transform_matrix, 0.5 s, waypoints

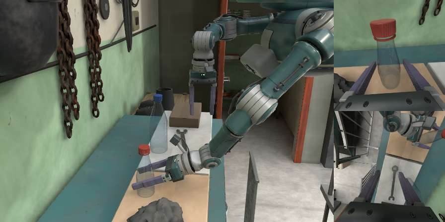R 324 50 316, 0 0 -100, 99 16 0, 54. L 503 217 148, 93 3 -37, 4 -100 0, 78. Camera 286 1020 665, 15 -93 -34, -99 -15 -1
right matrix: -0.159 0.987 -0.001 0.324 0.987 0.159 -0.002 0.050 -0.001 -0.001 -1.000 0.316; gripper: 0.054
left matrix: 0.371 0.037 0.928 0.503 0.017 -0.999 0.033 0.217 0.929 0.003 -0.371 0.148; gripper: 0.078

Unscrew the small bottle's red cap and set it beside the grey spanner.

left matrix: 0.371 0.037 0.928 0.503 0.015 -0.999 0.034 0.217 0.929 0.001 -0.371 0.149; gripper: 0.060
